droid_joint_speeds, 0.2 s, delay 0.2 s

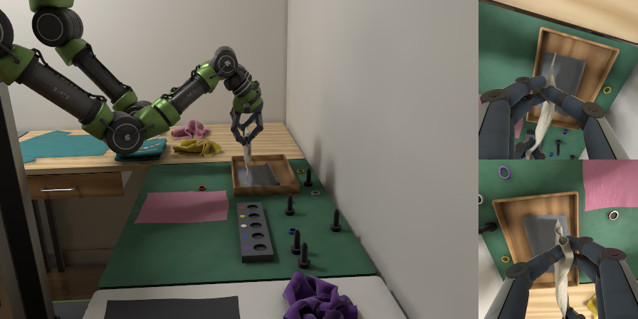R joints -27 39 83 -18 -86 -157, 667 45 155, 0 0 -100, -100 0 0, 0, tips 0 2 142, 12 15 145, -12 13 146. L joints -4 33 97 -8 -90 -170, 676 191 163, 0 0 -100, 99 16 0, 0, tips 0 -10 139, 12 -24 145, -12 -22 145. Torso joints 554. Base. Camera 590 -1149 509, 4 94 -33, 100 -5 -2

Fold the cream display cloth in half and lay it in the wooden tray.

[-0.07, -0.16, 0.28, -0.04, -0.14, 0.01, 1.00, 0.000, 0.000, 0.000, 0.000, 0.000, 0.000, 0.000, 0.000, 0.000, -0.02, -0.15, 0.28, -0.03, -0.14, 0.01, 1.00, 0.000, 0.000, 0.000, 0.000, 0.000, 0.000, 0.000, 0.000, 0.000, 0.000, 0.000, 0.000, 0.00]
